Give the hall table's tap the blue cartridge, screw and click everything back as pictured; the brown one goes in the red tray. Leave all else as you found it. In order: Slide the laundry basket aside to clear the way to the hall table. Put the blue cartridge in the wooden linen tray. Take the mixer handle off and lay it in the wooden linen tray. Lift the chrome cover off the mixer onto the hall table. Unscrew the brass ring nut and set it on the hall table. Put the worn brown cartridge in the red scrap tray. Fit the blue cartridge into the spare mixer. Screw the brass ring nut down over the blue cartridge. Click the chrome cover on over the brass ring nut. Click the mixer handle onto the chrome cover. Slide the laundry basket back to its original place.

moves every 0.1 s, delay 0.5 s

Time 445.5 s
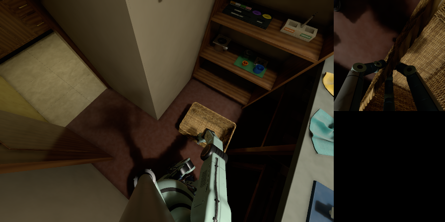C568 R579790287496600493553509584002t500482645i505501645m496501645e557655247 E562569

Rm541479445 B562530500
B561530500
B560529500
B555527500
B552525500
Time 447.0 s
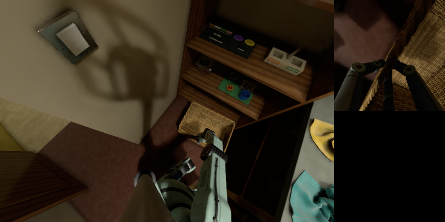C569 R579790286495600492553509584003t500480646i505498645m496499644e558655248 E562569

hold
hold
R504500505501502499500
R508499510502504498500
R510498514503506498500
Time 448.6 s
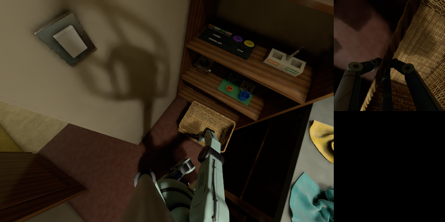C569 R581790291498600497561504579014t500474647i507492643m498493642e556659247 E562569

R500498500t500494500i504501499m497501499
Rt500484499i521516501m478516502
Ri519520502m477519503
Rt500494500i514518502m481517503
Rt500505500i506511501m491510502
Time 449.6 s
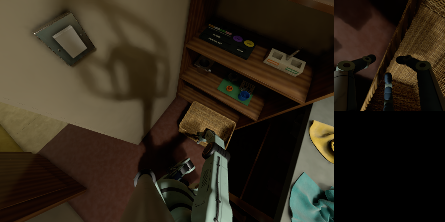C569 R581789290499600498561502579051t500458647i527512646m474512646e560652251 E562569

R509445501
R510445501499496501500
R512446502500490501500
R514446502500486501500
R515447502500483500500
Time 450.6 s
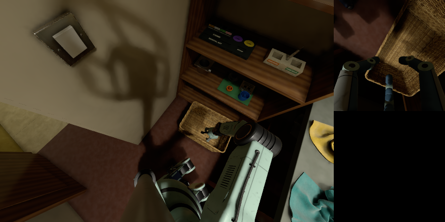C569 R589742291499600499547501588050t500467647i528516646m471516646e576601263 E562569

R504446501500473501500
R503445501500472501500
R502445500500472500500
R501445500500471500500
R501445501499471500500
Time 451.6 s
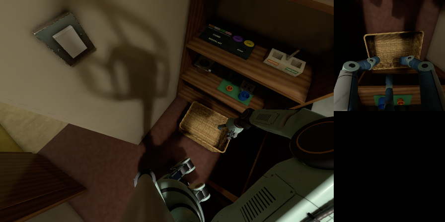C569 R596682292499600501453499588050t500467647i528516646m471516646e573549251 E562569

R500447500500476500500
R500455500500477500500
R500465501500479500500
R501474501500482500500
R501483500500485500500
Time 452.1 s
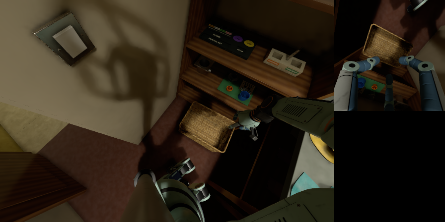C569 R596652292498600500416498554050t500467647i528516646m471516646e565530240 E562569

R500491500500489500500
hold
hold
hold
hold
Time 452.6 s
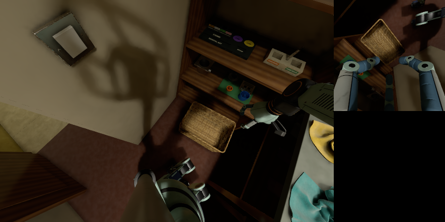C569 R596632292499600500401499517050t500467647i528516646m471516646e558520232 E562569

R500499500
R500495500e500497500
R500490500e500491500
R501484500e500484501
R501479500e499480501
R500474500e498478499
R500474500e498479499
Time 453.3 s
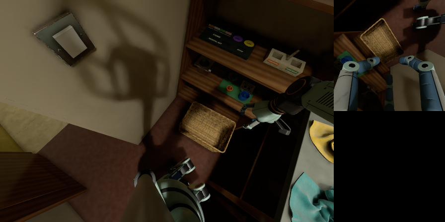C569 R596630292499600500401499510050t500467647i528516646m471516646e558520231 E562569

R500478501e500480500
R501481500e501481502
R501481500e501480501
R501480500e500479501
R500479500e500478501
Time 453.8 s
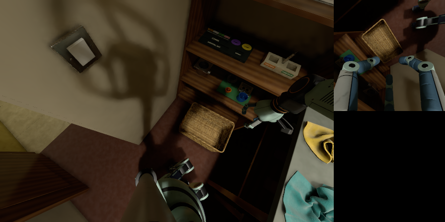C569 R597628292499600500401499510050t500467647i528516646m471516646e558519231 E562569

R500477501e500477501
R501479501e501477502
R501479500e501476502
R500480500e501475502
R500481500e501475503
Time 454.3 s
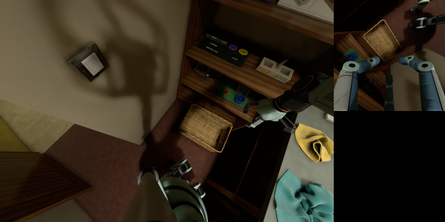C569 R598627293499600500401499510050t500467647i528516646m471516646e558519231 E562569

R499484500e502476505
R499491499e503480506
R498499499
hold
hold
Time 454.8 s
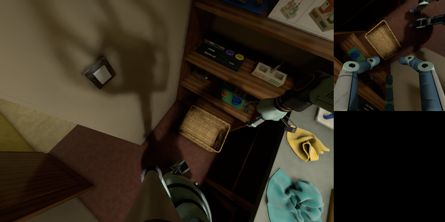C569 R598627293499600500401499510050t500467647i528516646m471516646e559518232 E562569

R500496500500500500500
hold
hold
R500500500 B501501494
B502503484
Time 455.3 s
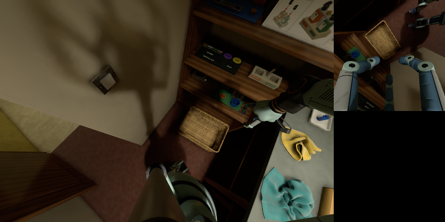C569 R598632293498600500401498510050t500467647i528516646m471516646e560517234 E562569

B503506473
B505509462
B507511452
B509513443
B509515436
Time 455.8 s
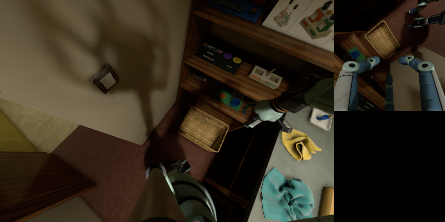C569 R598631294498600500401498510050t500467647i528516646m471516646e561518235 E562569

B510516430
B511516426
B512517423
B512517421
B511517423
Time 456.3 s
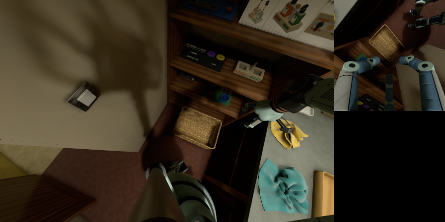C568 R598631293498600500401498510050t500467647i528516646m471516646e561517235 E562569

B511517425
B510516428
B510515434
B509513441
B507511449
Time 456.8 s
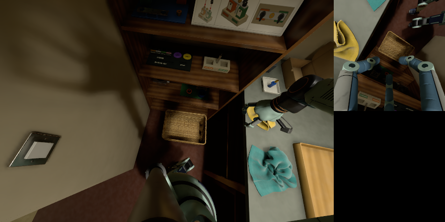C569 R598631293498600500401498510050t500467647i528516646m471516646e561517235 E562569

B505509458
B504507468
B503505479
B502502491
hold
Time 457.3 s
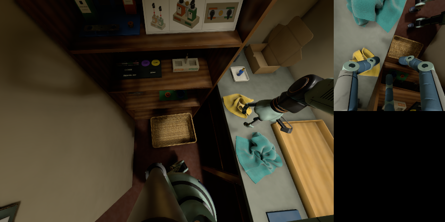C569 R598631293498600500401498510050t500467647i528516646m471516646e561517234 E562569

B500500499
B500501496
B500502494
B501502493
B501502491
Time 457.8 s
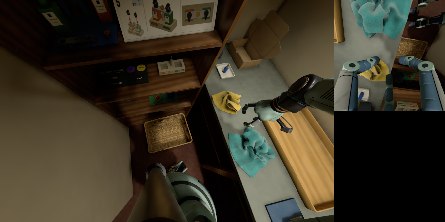C569 R598631293498600500401498510050t500467647i528516646m471516646e561517234 E562569

B502502490
B502503489
B502503487
B502503486
B502503485
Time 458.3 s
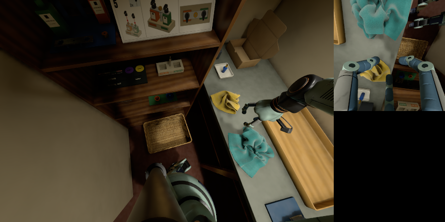C569 R598631293498600500401498510050t500467647i528516646m471516646e561517235 E562569

B502504484
B502504484
B502504483
B502504483
B502504482
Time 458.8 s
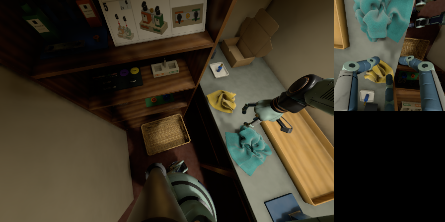C569 R598631293498600500401498510050t500467647i528516646m471516646e561517235 E562569

B502504483
B503504483
B503504483
B502504483
B502504484
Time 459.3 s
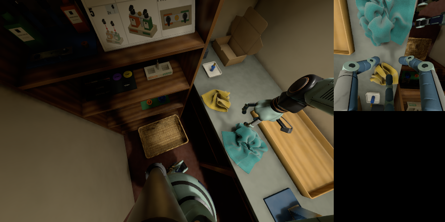C569 R598631293498600500401498510050t500467647i528516646m471516646e561517235 E562569

B502503485
B502503486
B502503487
B502503488
B501502489
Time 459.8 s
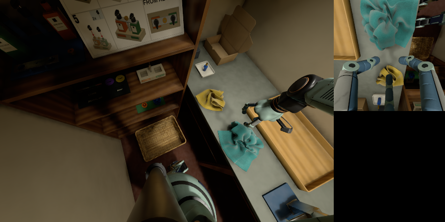C569 R598631293498600500401498510050t500467647i528516646m471516646e561517235 E562569

B501502491
B501502492
B501502494
B500501495
hold
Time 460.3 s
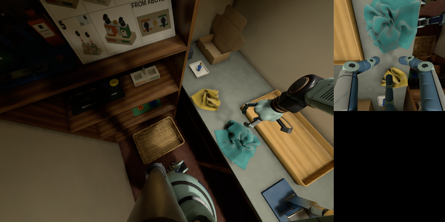C569 R598631293498600500401498510050t500467647i528516646m471516646e561517235 E562569

hold
B501500499
hold
B500501498
B500501497
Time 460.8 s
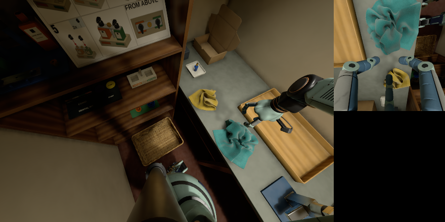C569 R598631293498600500401498510050t500467647i528516646m471516646e561517234 E562569

B501501496
B501501495
B501501494
B501502494
B501502493
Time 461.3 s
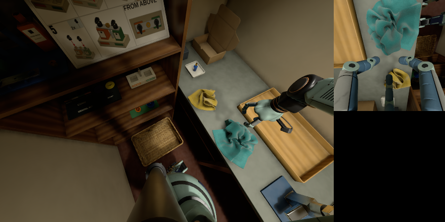C569 R598631293498600500401498510050t500467647i528516646m471516646e560517235 E562569

B500502493
B501501492
B501502492
B501502491
B501502491
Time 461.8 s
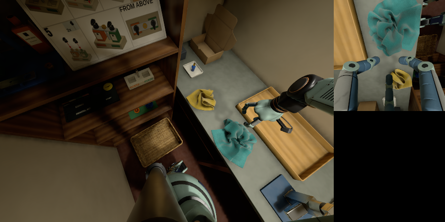C569 R598631294498600500401498510050t500467647i528516646m471516646e561517235 E562569

B501502491
B501502492
B501502492
B501502492
B501502492
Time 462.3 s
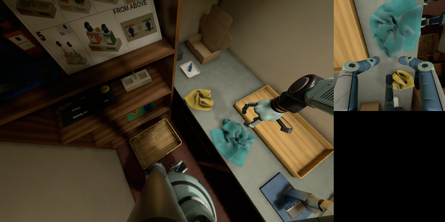C569 R598631293498600500401498510050t500467647i528516646m471516646e561517235 E562569

B500500501
hold
hold
hold
hold
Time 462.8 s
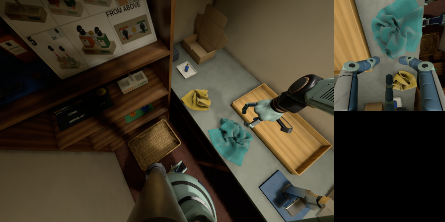C569 R598631293498600500401498510050t500467647i528516646m471516646e561517235 E562569

hold
hold
hold
hold
hold
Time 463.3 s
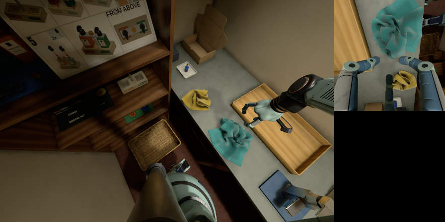C569 R598631293498600500401498510050t500467647i528516646m471516646e561517235 E562569

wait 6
B500500502
B499499506
B499498509
B499498508
R500500500 B500500499
R494501509502499500500
R487503521505497499500
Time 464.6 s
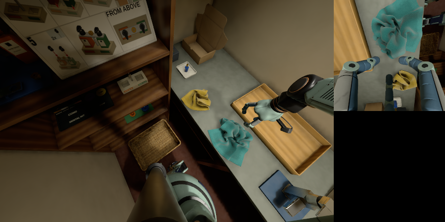C569 R598631293498600500401498510050t500467647i528516646m471516646e561517235 E562569

R479504530507495499500
R474505536508494499500
R472505540508493499500
R471505543507493499500
R470505543507493499500
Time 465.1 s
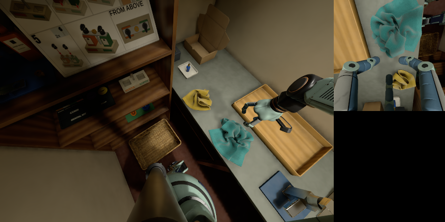C569 R597631295498600501400498510050t500467647i528516646m471516646e560517235 E562569

R470506543508492498500
R472506542508492498500
R471506542508492498500
R471505542508492498500
R471505542508492497500
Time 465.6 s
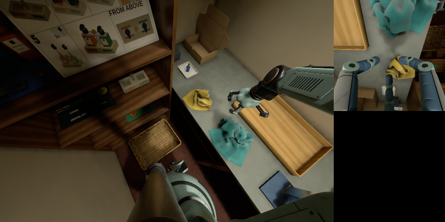C569 R584633315499599514400500498050t500467647i528516646m471516646e556520242 E562569

R471505542508492497500
R471506542508492497500
R471506542507492497500
R472506542507492496500
R472507542508493496500
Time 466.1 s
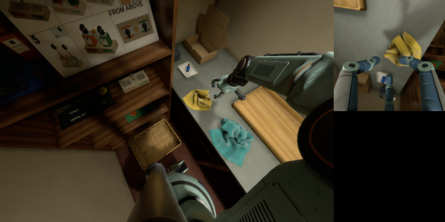C569 R567636338500596527401505484050t500467647i528516646m471516646e550526253 E562569

R472509543508493497500
R474512543508494497500
R477516542508495496500
R480520541508495497500
R484524537507496497500
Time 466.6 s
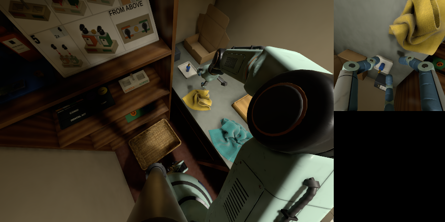C569 R551639361501592539406514470050t500467647i528516646m471516646e543535264 E562569

R490523530505498498500
R495521522503499499500
R499516514
R500511509
R500506504
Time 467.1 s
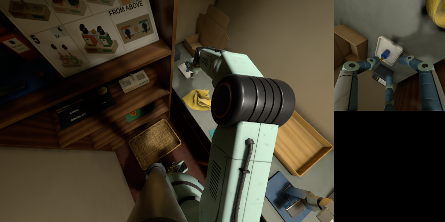C569 R537647385501586552411524462050t500467647i528516646m471516646e536552276 E562569

hold
R501500500
hold
hold
hold
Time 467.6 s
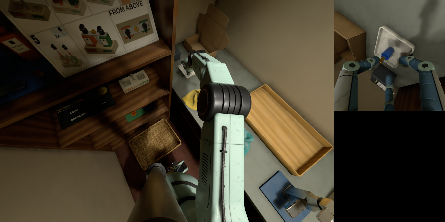C569 R534656396502583555412528461050t500467647i528516646m471516646e533567283 E562569

R503510507t500502500i498499500m502499500
R506521514t500507498i491495497m509495497
R506527517t500504499i496497499m505498499
R503523516t500509497i489494496m511494496
R501517512t500497502i504502502m496502502
